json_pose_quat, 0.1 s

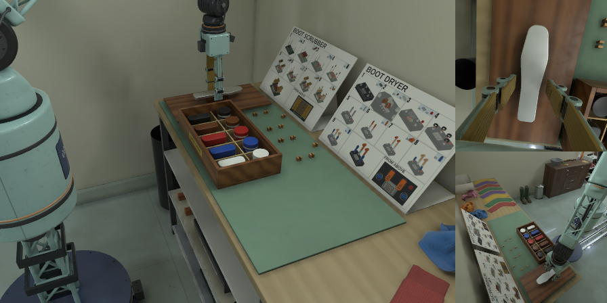R 726 284 872, 0 0 -100, -1 -100 0, 70. Base. Camera 229 -1028 1525, 32 76 -56, 92 -39 0
{"arm": {"position": [0.726, 0.284, 0.872], "rotation": [0.001, 1.000, -0.003, -0.001], "gripper": 0.070}, "base": [0.000, 0.000, 0.000]}

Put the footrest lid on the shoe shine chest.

{"arm": {"gripper": 0.030}}
